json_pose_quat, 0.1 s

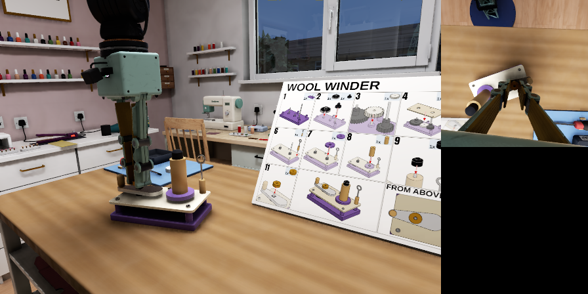R 617 148 88, 0 0 -100, 28 96 0, 23. Base. Camera 208 -296 270, 84 49 -22, 50 -87 -4
{"arm": {"position": [0.617, 0.148, 0.088], "rotation": [0.002, -0.139, -0.990, 0.001], "gripper": 0.023}, "base": [0.000, 0.000, 0.000]}

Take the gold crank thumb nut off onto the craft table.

{"arm": {"position": [0.617, 0.148, 0.092], "gripper": 0.000}}
